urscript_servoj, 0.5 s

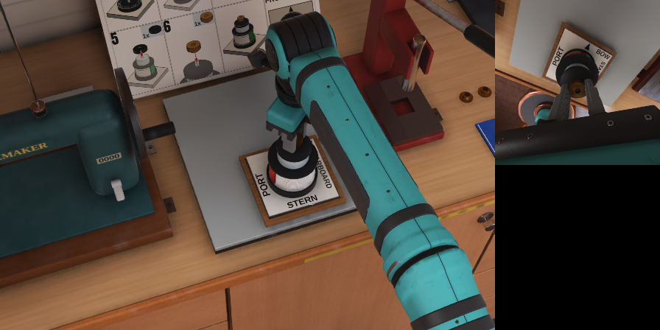R joints -11 7 83 0 89 142, 720 130 156, 0 0 -100, 75 -66 0, 24. Camera -4 323 1222, 54 -8 -84, -17 -99 -1
servoj([-0.1954, 0.1265, 1.4569, -0.0025, 1.5546, 2.4825])
rq_move(199)

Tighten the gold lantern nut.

servoj([-0.1957, 0.1273, 1.4535, -0.0027, 1.5585, 2.4936])
rq_move(115)
